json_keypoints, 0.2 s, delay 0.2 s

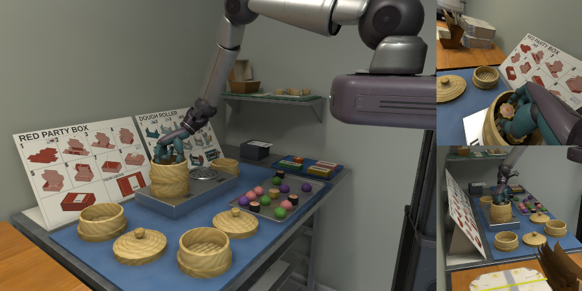R 636 -72 147, -8 31 -95, 91 41 6, 20, tips 15 22 124, 15 71 126, 6 44 69, -10 41 61, -21 40 55. Base. Camera 145 738 471, 35 -90 -26, -93 -36 1
{"arm": {"points": [644.7, -109.5, 260.2, 617.5, -80.0, 145.3, 653.6, -63.6, 147.9], "thumb": [14.7, 22.5, 124.1], "index": [15.2, 70.5, 125.6], "middle": [6.3, 43.9, 68.6], "ring": [-10.3, 40.6, 60.9], "little": [-21.4, 40.3, 55.1]}, "base": [0.0, 0.0, 0.000]}

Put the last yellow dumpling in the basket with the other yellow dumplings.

{"arm": {"points": [632.1, -115.7, 309.4, 601.5, -88.5, 194.1, 644.9, -68.8, 197.1], "thumb": [14.8, 17.0, 124.1], "index": [15.2, 76.2, 125.2], "middle": [6.3, 43.9, 73.3], "ring": [-10.3, 40.1, 63.6], "little": [-21.4, 39.3, 57.7]}}
